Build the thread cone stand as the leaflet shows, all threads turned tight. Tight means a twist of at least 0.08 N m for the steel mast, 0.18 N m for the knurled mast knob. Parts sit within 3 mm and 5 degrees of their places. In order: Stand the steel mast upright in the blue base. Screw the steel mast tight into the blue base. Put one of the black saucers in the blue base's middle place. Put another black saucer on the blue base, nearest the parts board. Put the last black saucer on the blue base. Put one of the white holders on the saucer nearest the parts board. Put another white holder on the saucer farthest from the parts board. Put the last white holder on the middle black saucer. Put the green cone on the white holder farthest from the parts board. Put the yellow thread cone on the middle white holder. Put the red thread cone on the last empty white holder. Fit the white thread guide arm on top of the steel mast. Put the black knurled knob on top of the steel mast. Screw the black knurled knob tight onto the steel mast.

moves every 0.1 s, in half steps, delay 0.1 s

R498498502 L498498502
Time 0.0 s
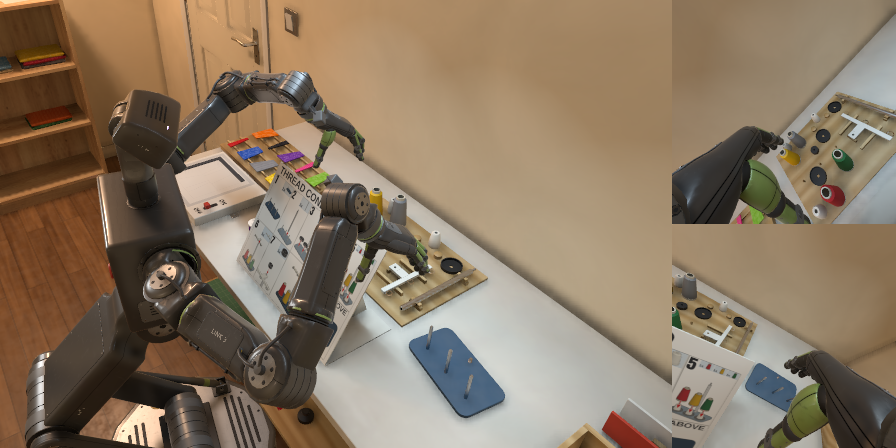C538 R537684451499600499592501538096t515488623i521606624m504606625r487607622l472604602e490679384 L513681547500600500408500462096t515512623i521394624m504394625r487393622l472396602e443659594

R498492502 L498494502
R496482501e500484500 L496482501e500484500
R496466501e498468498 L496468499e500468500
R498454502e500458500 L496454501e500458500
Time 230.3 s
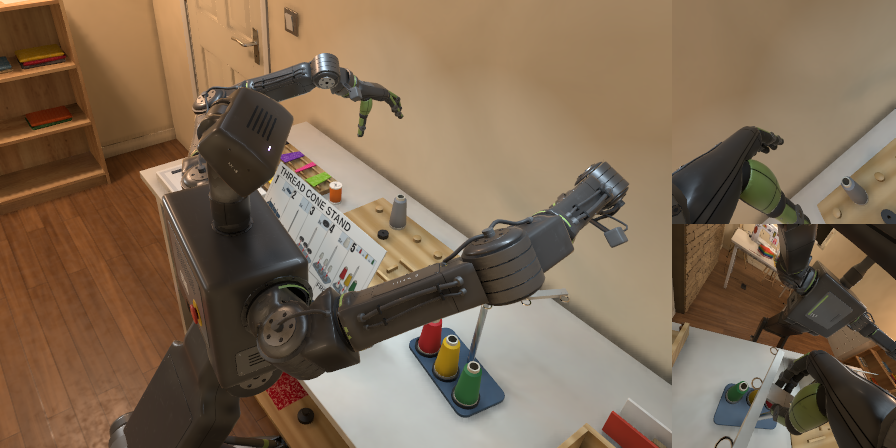C538 R595676429500600499400500491019t515529624i523563625m506563625r490543556l478542550e565626385 L545670572524596511413526459096t515512623i521394624m504394625r487393622l472396602e440658563

B501470431
B501473437
B501476444
B501479452
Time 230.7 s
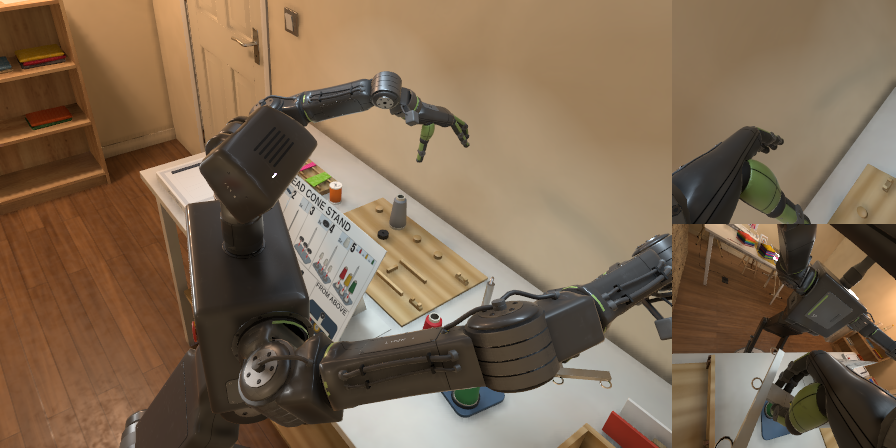C538 R597676393500600500400500510019t515529624i523563625m506563625r490543556l478542550e559626353 L575670544526596507407526476096t515512623i521394624m504394625r487393622l472396602e474658553

B501483462
B501488472
B500493483
B500497493
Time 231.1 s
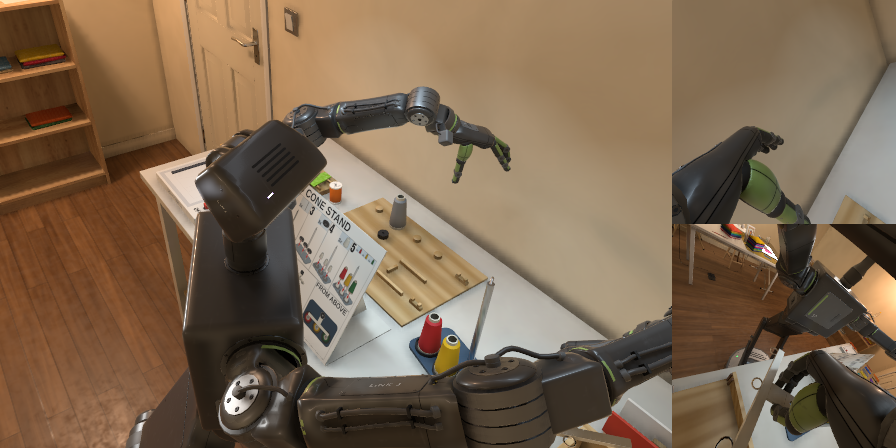C538 R595676366500600500403500524019t515529624i523563625m506563625r490543556l478542550e553626335 L595670518526596503404527490096t515512623i521394624m504394625r487393622l472396602e492658544

hold
Rt501517495
hold
hold
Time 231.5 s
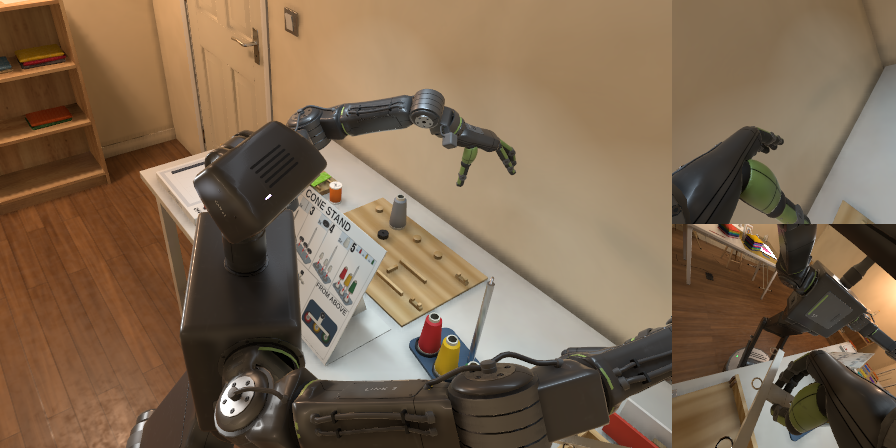C538 R594676364500600499403500525019t515529624i523563625m506563625r490543556l478542550e552626333 L596670516527596502404527491096t515512623i521394624m504394625r487393622l472396602e494658543

hold
hold
hold
hold
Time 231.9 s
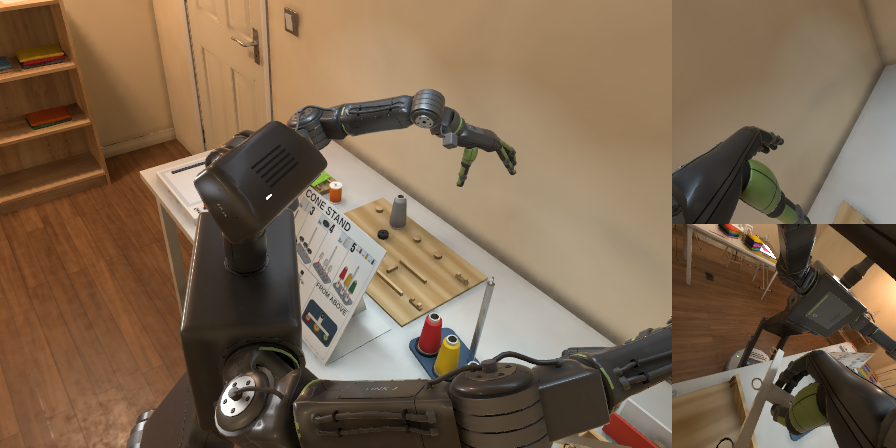C538 R594676364500600499403500525019t515529624i523563625m506563625r490543556l478542550e552626333 L596670516526596502404527491096t515512623i521394624m504394625r487393622l472396602e494658543

E502500
E516500
E542501
E575503
E606504
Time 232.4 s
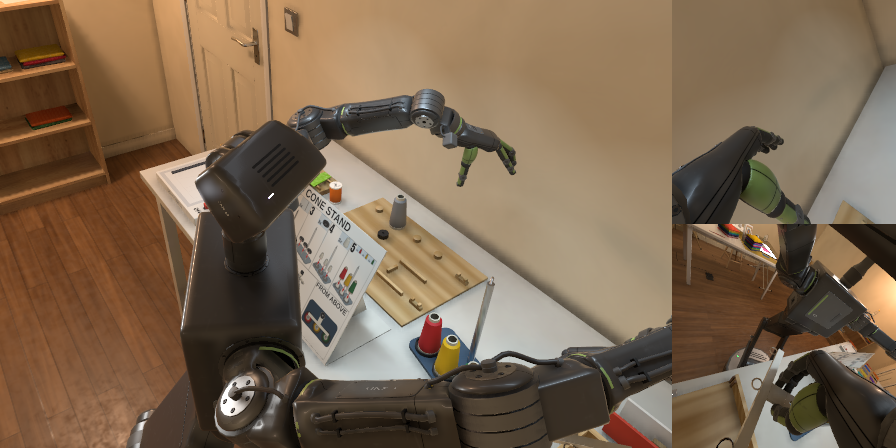C538 R594676364500600499403500525019t515529624i523563625m506563625r490543556l478542550e552626333 L596670516526596502404527491096t515512623i521394624m504394625r487393622l472396602e494658543

E630504
E644505
E645505
E635505
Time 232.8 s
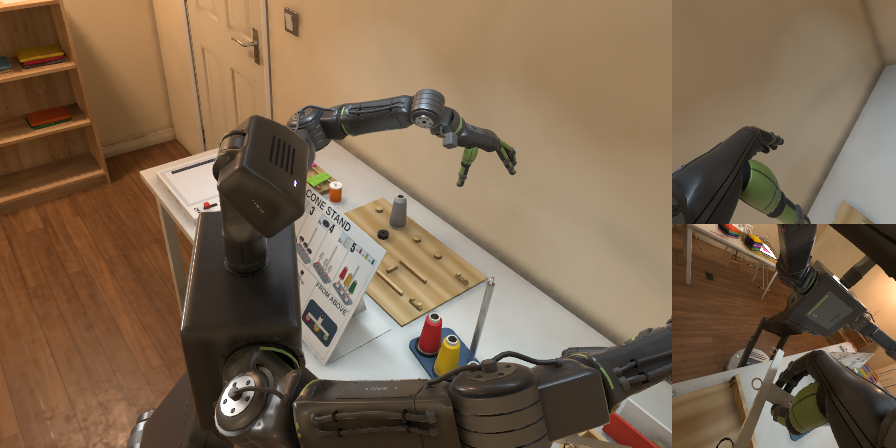C538 R594676364500600499403500525019t515529624i523563625m506563625r490543556l478542550e552626333 L596670516526596502404527491096t515512623i521394624m504394625r487393622l472396602e494658543

E613504
E581502
E546501
hold
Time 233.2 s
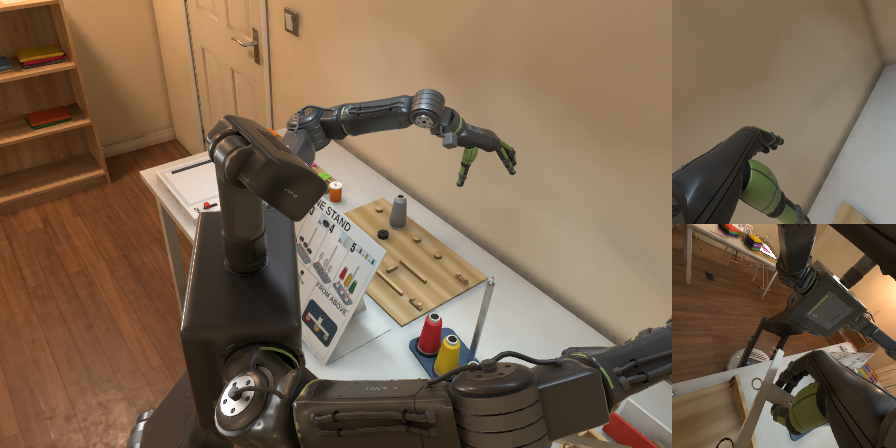C538 R594676364500600499403500525019t515529624i523563625m506563625r490543556l478542550e552626333 L596670516526596502404527491096t515512623i521394624m504394625r487393622l472396602e494658543

hold
hold
hold
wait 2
R494498526500508500500e507510504
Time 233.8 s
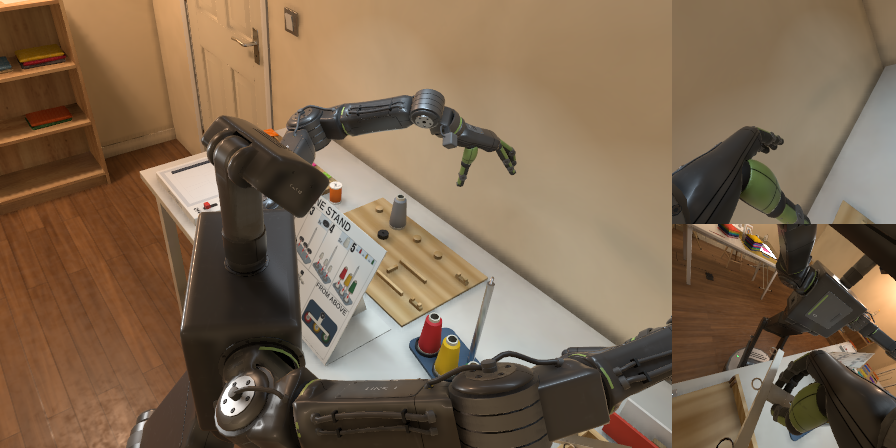C538 R594676364500600499403500525019t515529624i523563625m506563625r490543556l478542550e552626333 L596670516526596502404527491096t515512623i521394624m504394625r487393622l472396602e494658543

R490498556500518500500e512518505
R487500582500526500500e514522509
R483500600500532500500e517526514
R481498611501536498500e520530516
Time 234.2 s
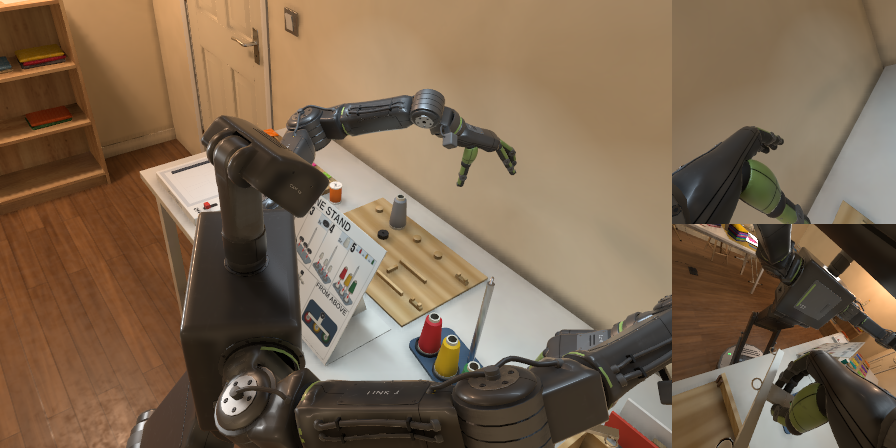C538 R593676375500600499407500536019t515529624i523563625m506563625r490543556l478542550e554629334 L596670516526596502404527491096t515512623i521394624m504394625r487393622l472396602e494658543

R480498616503536500500e521528525
R483498615503538500500e522530531
R483498615501538498500e522528539
R481498614501536498500e521532543
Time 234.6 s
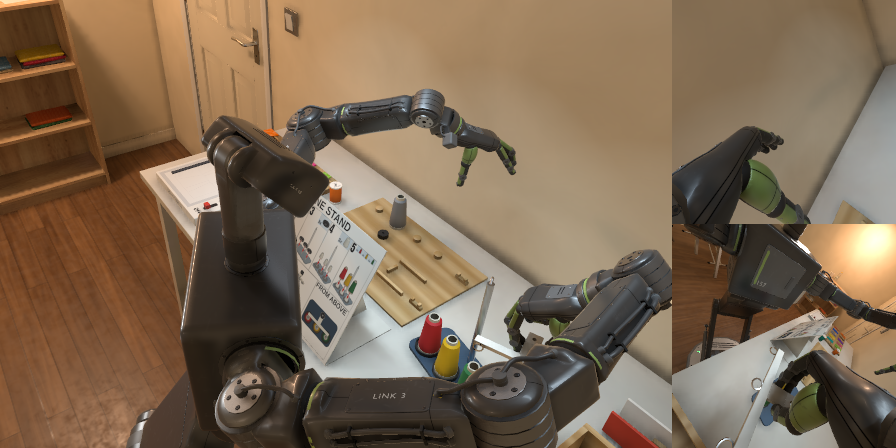C538 R589676401500600499420500560019t515529624i523563625m506563625r490543556l478542550e558635339 L596670516526596502404527491096t515512623i521394624m504394625r487393622l472396602e494658543

R480496616503536500500e516522550
R482498617503538500500e510504557
R483498615501538498500e507504560
R482500610501534498500e505504563
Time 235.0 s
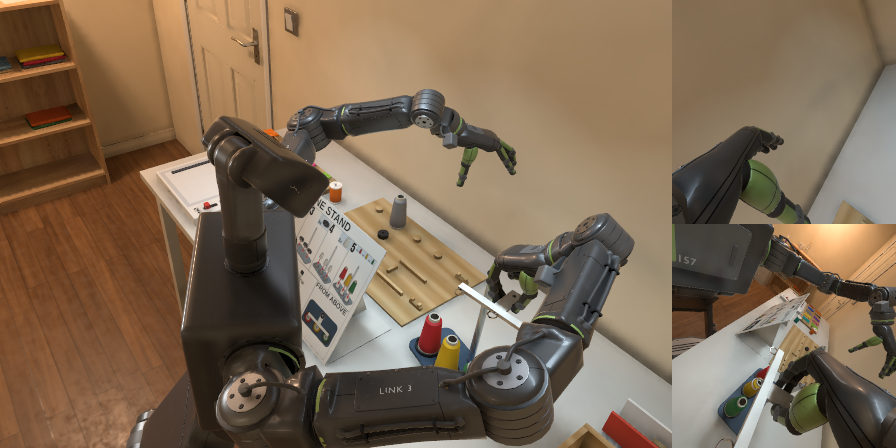C538 R586676426499600499439500579019t515529624i523563625m506563625r490543556l478542550e561638349 L596670516526596502404527491096t515512623i521394624m504394625r487393622l472396602e494658543

R484508595501530498500e500500557
R489524561501520498500e499504533
R494536523501510498500
R499528502
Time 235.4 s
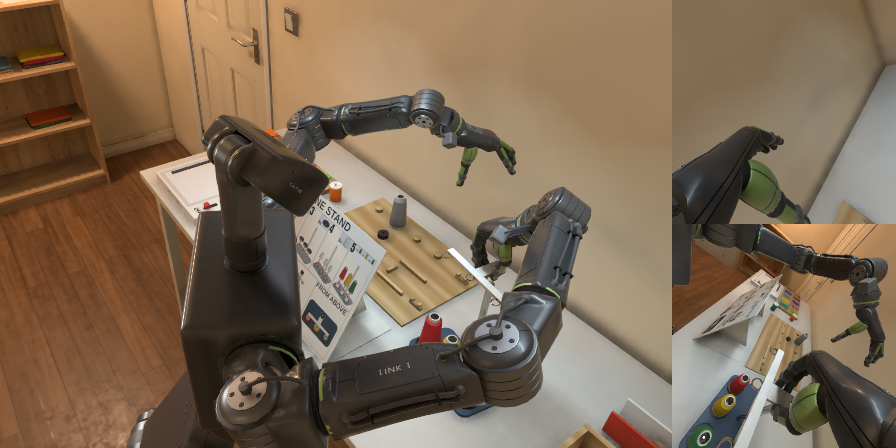C538 R583678446500600499457501590019t515529624i523563625m506563625r490543556l478542550e561639360 L596670517527596502404527491096t515512623i521394624m504394625r487393622l472396602e494658543

hold
hold
hold
R496502499
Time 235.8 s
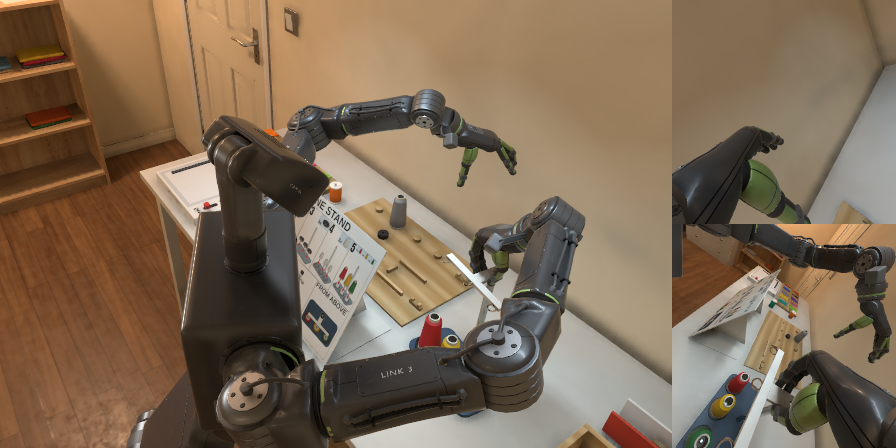C538 R583682447500600500459500591019t515529624i523563625m506563625r490543556l478542550e562641360 L596670516526596502404527491096t515512623i521394624m504394625r487393622l472396602e494658543

R494506498
R497510495
R498508496
R498504496
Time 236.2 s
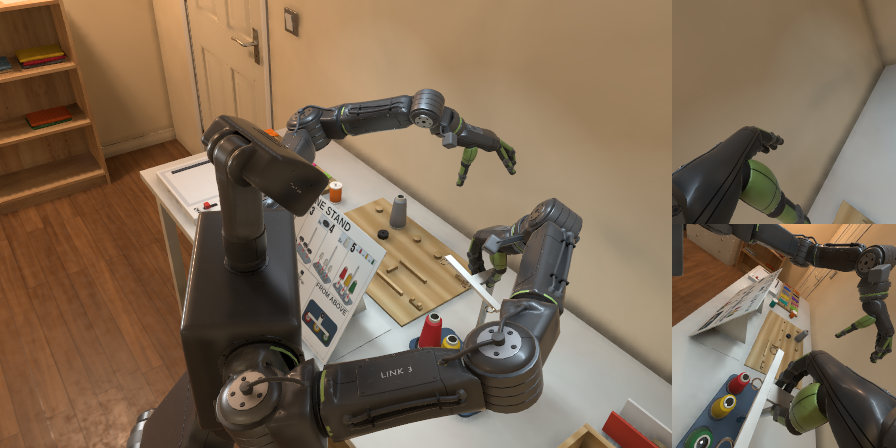C538 R583683447500600500458500591019t515529624i523563625m506563625r490543556l478542550e562641359 L596670516527596502404527491096t515512623i521394624m504394625r487393622l472396602e494658543

hold
hold
hold
hold
hold
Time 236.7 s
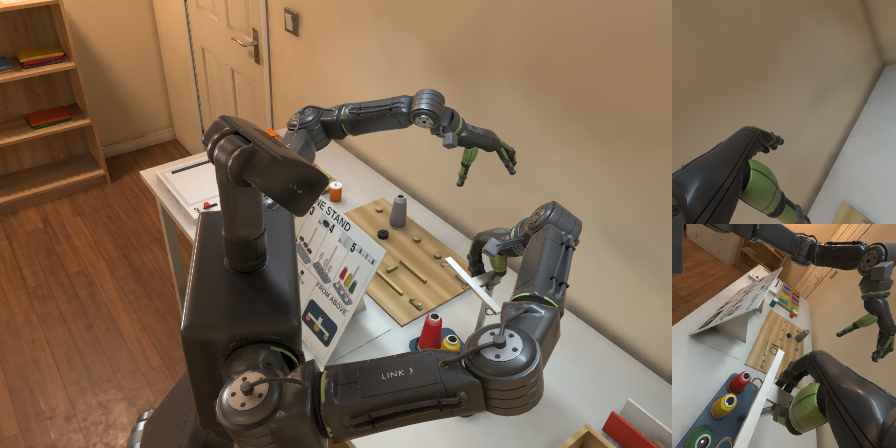C538 R583685447500600500458500591019t515529624i523563625m506563625r490543556l478542550e562642359 L596670516526596502404527491096t515512623i521394624m504394625r487393622l472396602e494658543

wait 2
R498488496
R498482496
R497486497
hold
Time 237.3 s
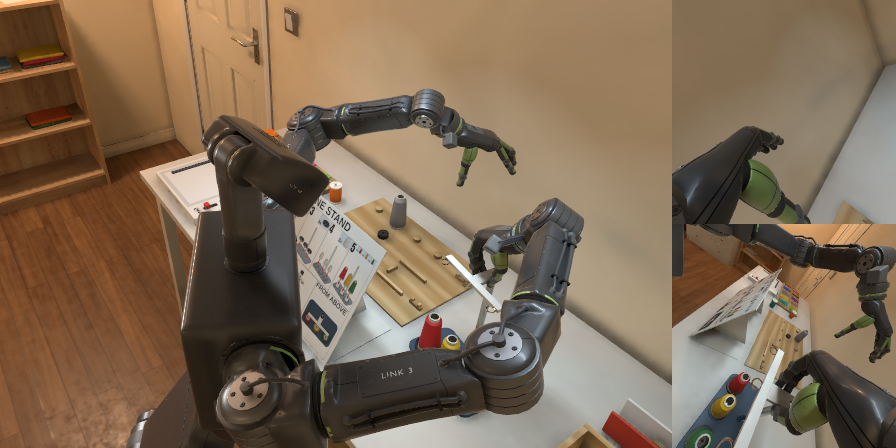C538 R583683447500600500458500591019t515529624i523563625m506563625r490543556l478542550e562641359 L596670516527596502404527491096t515512623i521394624m504394625r487393622l472396602e494658543

hold
hold
R498498499494502508500
R500500500487502515500
R500502503485502519500
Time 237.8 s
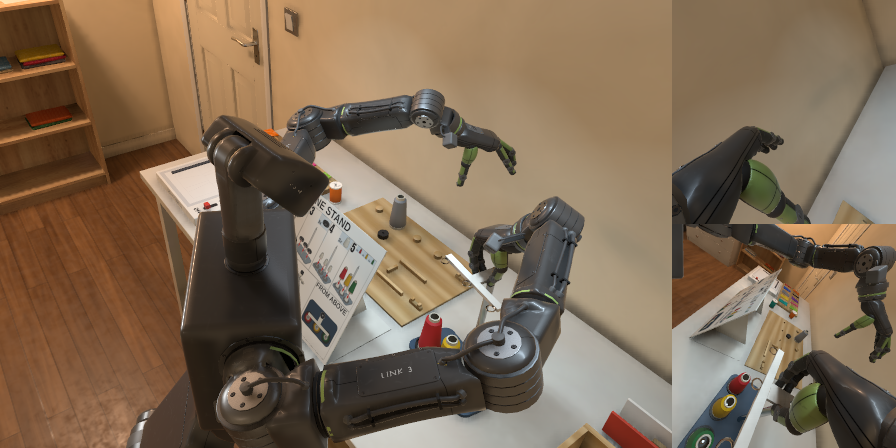C538 R583682447498600498459501591019t515529624i523563625m506563625r490543556l478542550e562641361 L596670516527596502404527491096t515512623i521394624m504394625r487393622l472396602e494658543

R500502503483502517500
R500502500487502513500
R497502497492502509500t503517495i499489496
R495506496
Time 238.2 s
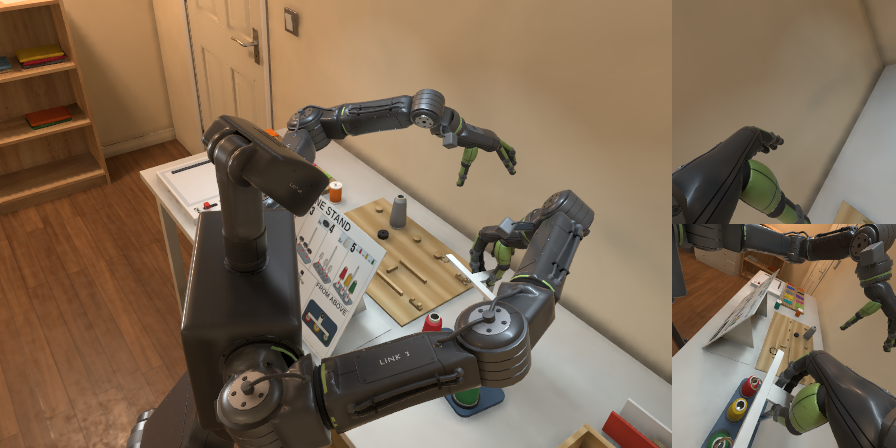C538 R583683447486598487460506591019t515529624i523563625m506563625r490543556l478542550e561643370 L596671517526596502404527491096t515512623i521394624m504394625r487393622l472396602e494658543

R495508496499500502500
R495506496e504514508
hold
hold
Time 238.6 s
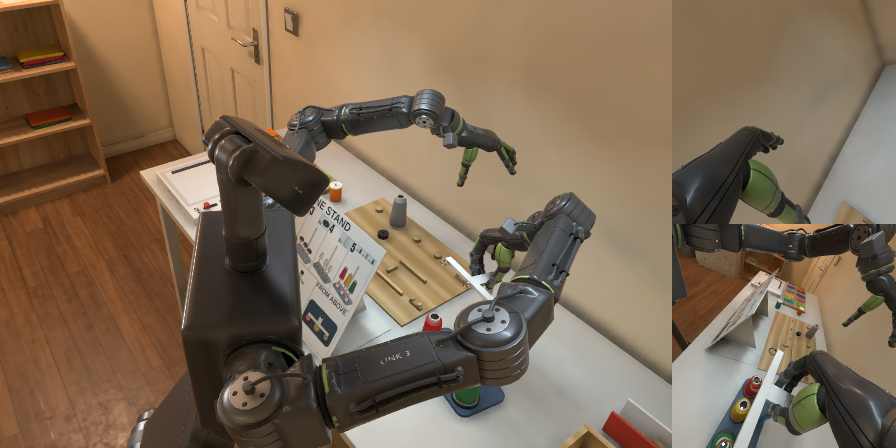C538 R583684447483598485460507592019t515529624i524562625m506563625r490543556l478542550e562644371 L596670516526596502404527491096t515512623i521394624m504394625r487393622l472396602e494658543

hold
R495504496
R495510496i498490497m500494498
R495514496
